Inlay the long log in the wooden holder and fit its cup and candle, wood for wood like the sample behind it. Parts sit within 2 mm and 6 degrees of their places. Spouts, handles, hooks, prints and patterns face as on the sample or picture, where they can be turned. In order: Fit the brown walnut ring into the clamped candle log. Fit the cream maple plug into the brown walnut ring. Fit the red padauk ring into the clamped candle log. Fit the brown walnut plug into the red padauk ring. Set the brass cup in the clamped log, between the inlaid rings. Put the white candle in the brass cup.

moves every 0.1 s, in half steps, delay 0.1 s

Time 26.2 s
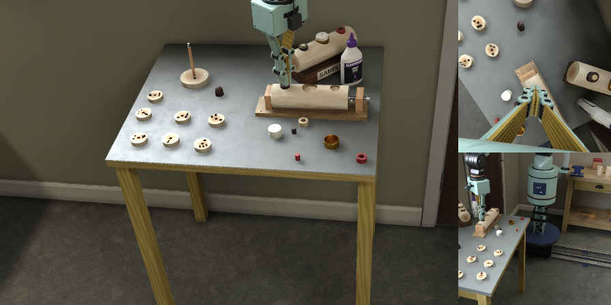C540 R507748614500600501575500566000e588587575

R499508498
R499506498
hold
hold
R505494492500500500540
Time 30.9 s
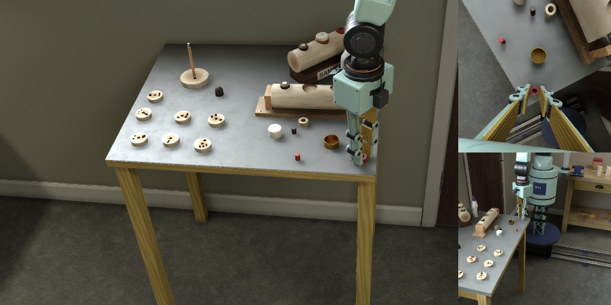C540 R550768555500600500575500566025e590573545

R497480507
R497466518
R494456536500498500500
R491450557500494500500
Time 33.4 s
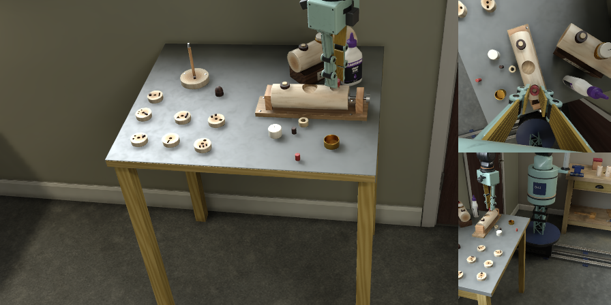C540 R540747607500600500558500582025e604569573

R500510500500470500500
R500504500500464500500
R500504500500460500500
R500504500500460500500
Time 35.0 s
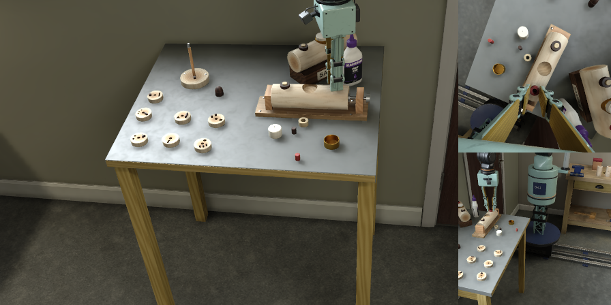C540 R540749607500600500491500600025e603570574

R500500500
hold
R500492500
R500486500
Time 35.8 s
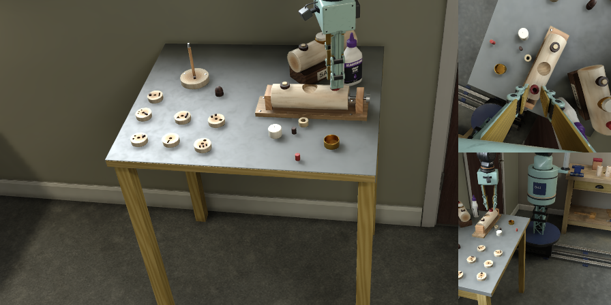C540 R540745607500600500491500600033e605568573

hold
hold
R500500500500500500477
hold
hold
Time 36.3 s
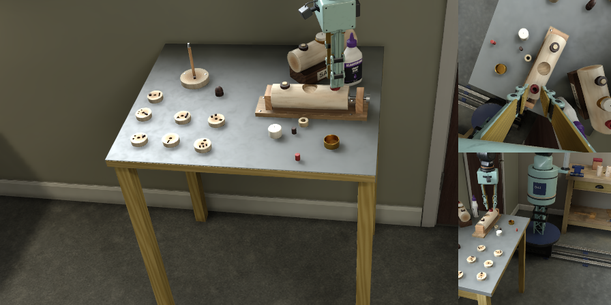C540 R540745607500600500491500600032e605568573

hold
hold
hold
R500506500
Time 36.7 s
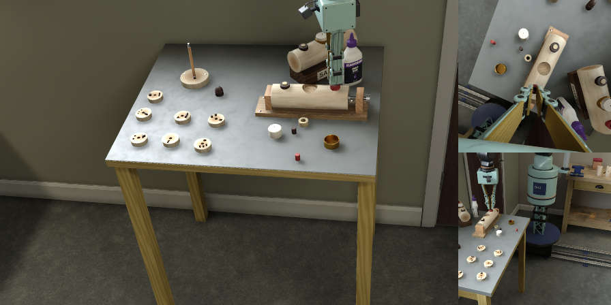C540 R540745607500600500491500600010e605568573

R500516500
R500522500
R500522500
R500524500
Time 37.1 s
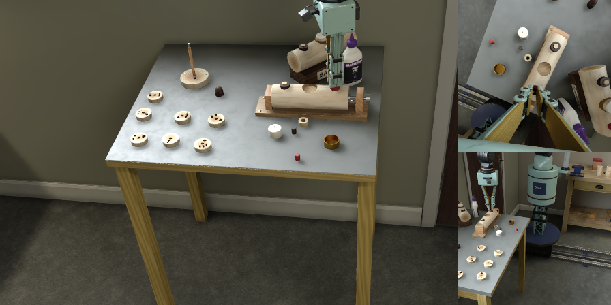C540 R540747607500600500491500600010e603570573

R500530500
R500528500
R500536500
R500540500
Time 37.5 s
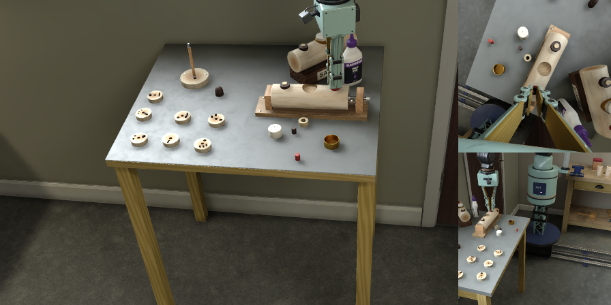C540 R540749607500600500491500600010e603570574

R500546500
R500542500
R500534500
R500524500
R500512500
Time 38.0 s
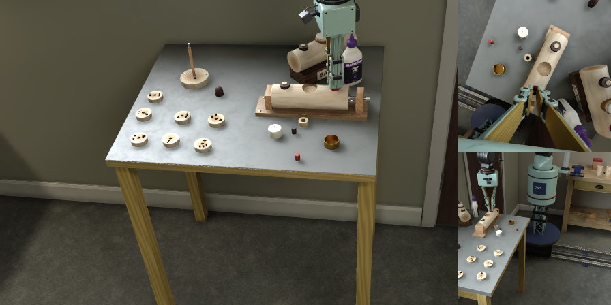C540 R540749607500600500491500600010e603570574

R500506500
hold
hold
R495496496500500500522
R488488491
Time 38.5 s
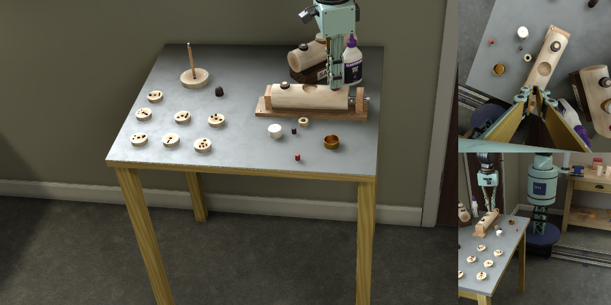C540 R540748607500600500491500600010e603570573

R471480480500498500500
R456480471500492500500
R438490460500488500500
R429500452500484500500
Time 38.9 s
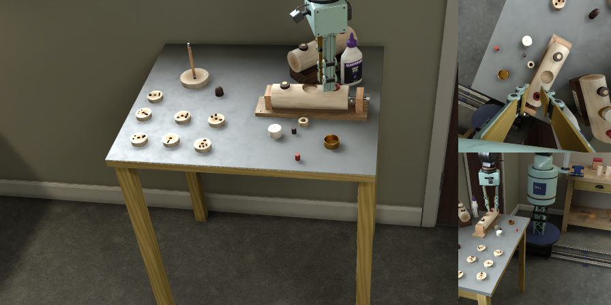C540 R531745601500600500486500599032e600570569

R425512450500482500500
R426520449499480503500
R435532455499482503500
R448540464499482503500
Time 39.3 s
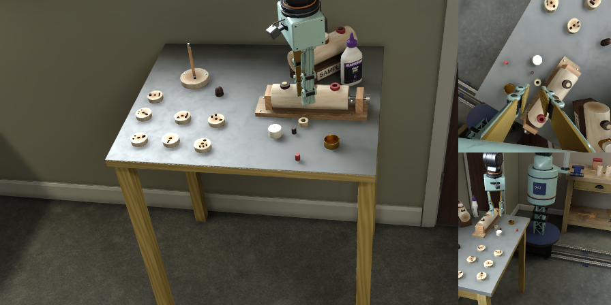C540 R516748591501600500473500596032e591578562

R462542476499482503500
R477540486499482503500
R487532494499484503500
R493526497499488503500
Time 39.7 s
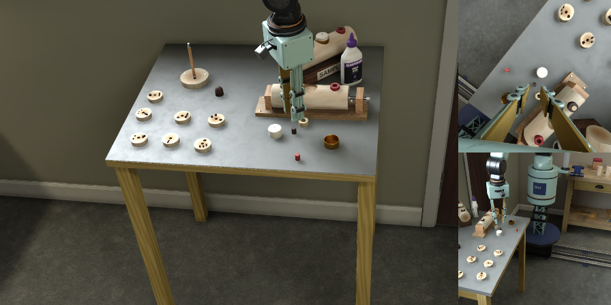C540 R510757587502600500461500592032e584585561

R499514498499492503500
R502506499
R500502500499498503500
hold
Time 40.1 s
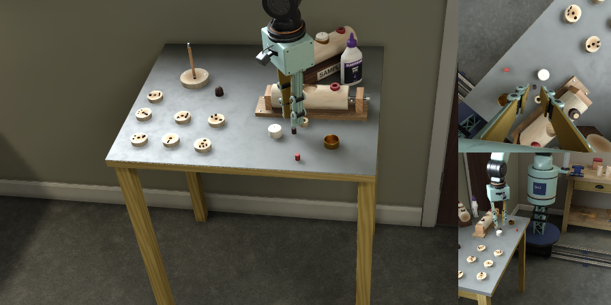C540 R510759587500600500458500591032e584586561

hold
hold
R500510500
R500520500
R500530500
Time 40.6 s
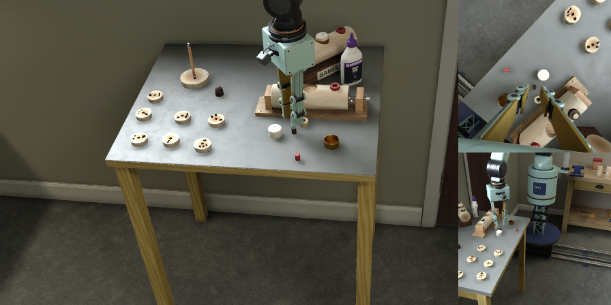C540 R510760587500600500457500591032e583587562

R502534499
R500532500
R500526500
R500514500
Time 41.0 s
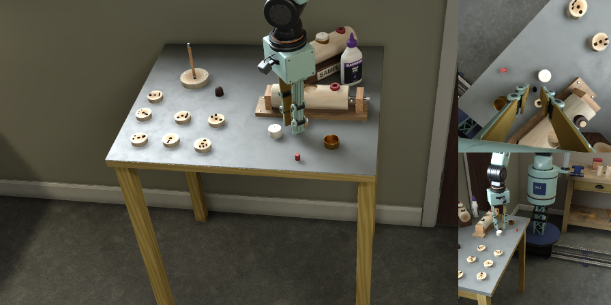C540 R510766587500600500457500591032e581591563

R500508500
hold
hold
R500500500500500500468
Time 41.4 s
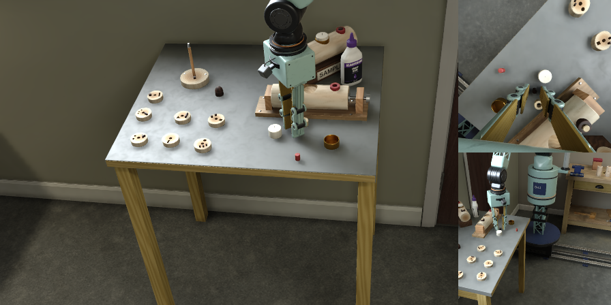C540 R510768587500600500457500591032e580591563

hold
hold
hold
hold
hold
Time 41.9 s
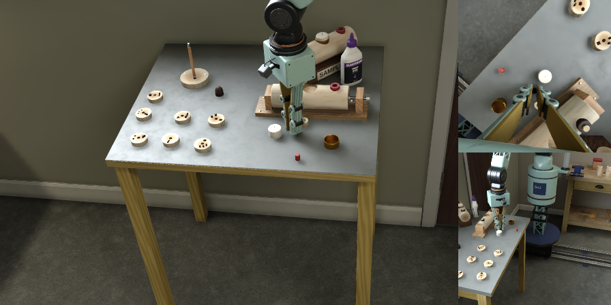C540 R510768587500600500457500591012e580591563

R500498500
R502486499
R504472502
R511452507
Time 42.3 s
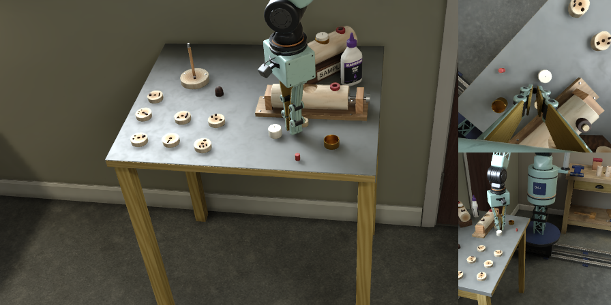C540 R510766587500600500457500591011e581589562

R521440515
R539430525
R553428538
R568434545
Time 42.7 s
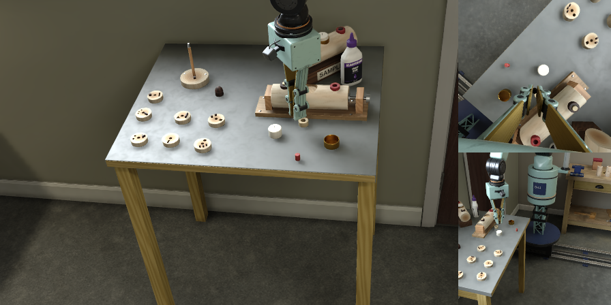C540 R516753591499600500457499590011e591578564

R572444549
R572460549
R568474545
R556490538
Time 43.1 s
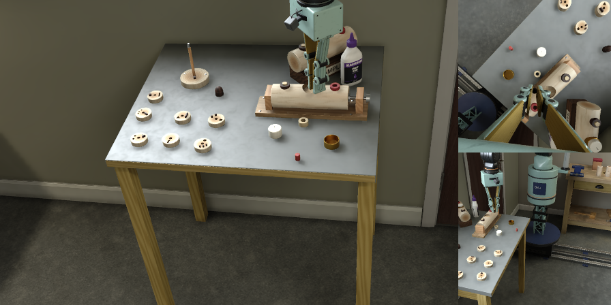C540 R531742601498600499457500591011e603568569

R546500533
R531510521
R517514513
R508514505
